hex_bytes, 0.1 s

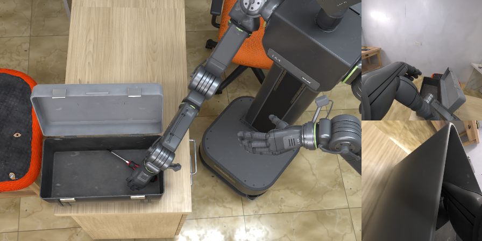R -46 1473 398, -19 89 42, -46 30 -83, 54, tips 13 6 104, 17 74 105, 3 72 105, -11 70 102, -23 70 92. L 248 956 385, -48 67 56, 82 12 56, 81, tips 13 10 103, 18 -89 104, 3 -89 105, -11 -90 102, -24 -88 86. Camera 1508, 6 92 38, 100 -6 0

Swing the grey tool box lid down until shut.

8008008008008008005DE800800800800800800800800800800800800800800800800800800800800800000800800800800800800800800800800800800800800800
